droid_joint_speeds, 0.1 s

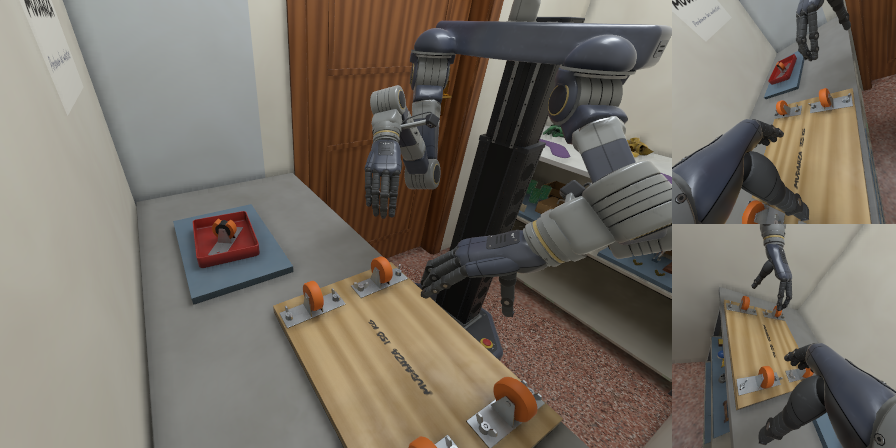R joints -47 33 29 109 7 -100 -22, 447 36 192, 3 14 -99, 72 68 12, 96, tips 15 -12 123, 21 106 124, 4 107 125, -12 107 122, -28 103 103. L joints 51 60 -44 69 77 -95 -58, 547 316 183, 3 -2 -100, -48 88 -3, 96, tips 15 12 123, 21 -106 124, 4 -106 125, -13 -107 122, -28 -104 102. Torso joints 592. Base. Camera 932 481 539, -50 -68 -54, -81 58 3

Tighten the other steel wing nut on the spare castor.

done
